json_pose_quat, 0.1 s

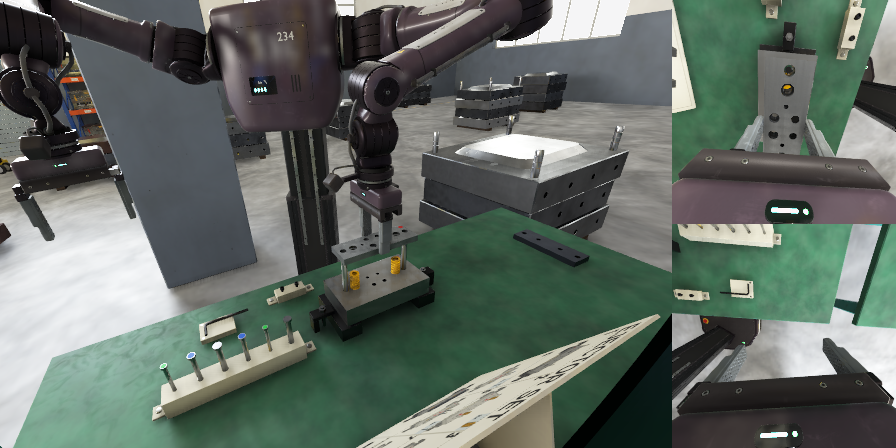R 464 -280 273, 0 0 -100, 64 -77 0, 110. L 366 215 166, -1 0 -100, -86 -51 1, 56. Base. Camera 906 206 481, -89 -11 -45, -9 99 -7
{"right": {"position": [0.464, -0.280, 0.273], "rotation": [0.000, -0.940, -0.342, 0.002], "gripper": 0.110}, "left": {"position": [0.366, 0.215, 0.166], "rotation": [0.003, 0.869, -0.494, -0.002], "gripper": 0.056}, "base": [0.000, 0.000, 0.000]}

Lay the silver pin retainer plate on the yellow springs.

{"left": {"position": [0.366, 0.215, 0.162], "rotation": [-0.001, 0.869, -0.495, -0.001], "gripper": 0.046}}
